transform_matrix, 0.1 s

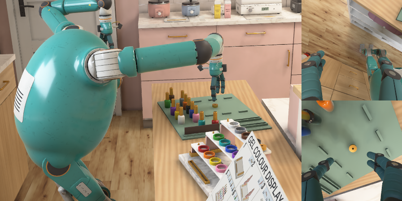R 603 -101 77, 5 -4 -100, 73 68 1, 82, tips 0 -54 146, 12 45 146, -12 46 147. L 265 350 218, 0 0 -100, 0 -100 0, 126, tips 0 75 145, 12 -74 147, -12 -74 147. Base. Camera -430 -1718 750, 38 86 -34, 91 -42 -4
right matrix: -0.678 0.734 0.048 0.603 0.733 0.679 -0.037 -0.101 -0.060 0.010 -0.998 0.077; gripper: 0.082; thumb: 0.000 -0.054 0.146; index: 0.012 0.045 0.146; middle: -0.012 0.046 0.147
left matrix: 1.000 0.001 0.000 0.265 0.001 -1.000 -0.002 0.350 0.000 0.002 -1.000 0.218; gripper: 0.126; thumb: 0.000 0.075 0.145; index: 0.012 -0.074 0.147; middle: -0.012 -0.074 0.147
base: 0.000 0.000 0.000

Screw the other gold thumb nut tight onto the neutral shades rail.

right matrix: -0.897 0.442 0.033 0.601 0.442 0.897 -0.005 -0.096 -0.032 0.010 -0.999 0.080; gripper: 0.065; thumb: 0.000 -0.046 0.146; index: 0.012 0.033 0.146; middle: -0.012 0.034 0.147
left matrix: 1.000 0.000 0.000 0.265 0.000 -1.000 -0.002 0.349 0.000 0.002 -1.000 0.218
